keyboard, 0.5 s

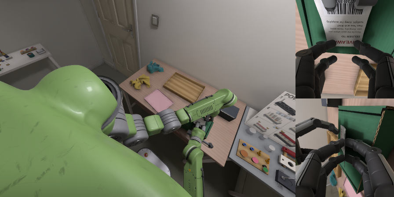R 343 653 221, 52 47 71, -23 88 -41, 0, tips 18 -5 147, 18 6 147, -18 5 146, -18 -7 146. L 394 657 294, 5 100 7, -80 0 59, 33, tips 18 24 147, 18 -24 146, -18 -24 147, -18 24 146. Base. Camera 763, 0 83 56, 100 0 0

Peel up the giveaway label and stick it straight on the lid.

R> a1 r17 w10 e2 L> a4 r14 w8 e2
